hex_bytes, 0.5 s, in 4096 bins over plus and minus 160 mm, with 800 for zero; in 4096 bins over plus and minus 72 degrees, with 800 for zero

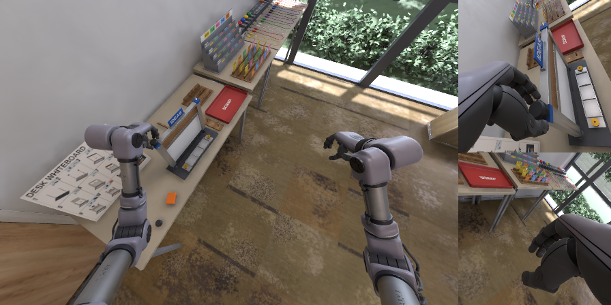R 400 538 278, 0 100 0, 0 0 100, 33, tips 15 23 124, 23 70 125, 5 71 125, -11 40 66, -27 37 59. L -327 566 342, 1 100 1, -11 1 -99, 37, tips 15 -20 125, 23 -72 125, 5 -72 125, -12 -41 58, -27 -39 53. Base. Head 0 63. Camera 885, 0 89 45, 100 0 0

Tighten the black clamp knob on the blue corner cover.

800800800800800800A818008008008008008008008008008008008008008008007F78037FE804801177BB78017A88007F884380180085280080280E851802808838800800800800800
